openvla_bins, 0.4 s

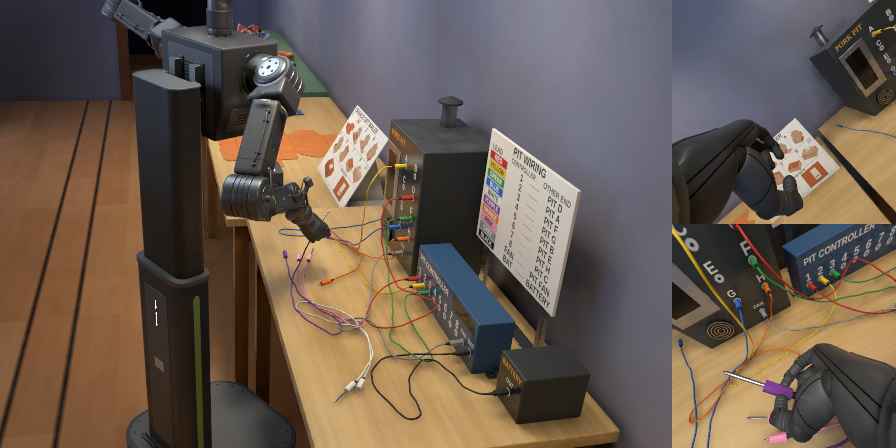R -52 16 2033, -5 17 98, 77 64 -7, 2, tips 14 28 90, 16 47 91, 5 38 53, -9 36 47, -18 35 43. L -251 -391 2339, 28 84 47, -93 35 -7, 13, tips 14 -22 90, 14 -58 92, 5 -37 62, -8 -34 55, -18 -33 50. Base. Camera 994, 5 -91 -42

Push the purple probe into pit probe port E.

184 109 132 162 158 198 0 128 128 128 128 128 128 128 128 128 128 128 128 128 128 128 128 128 128 128 128 128 42 128 128 128 128 128 128 128 128 128 128 128 128 128 128 128 128 128 128
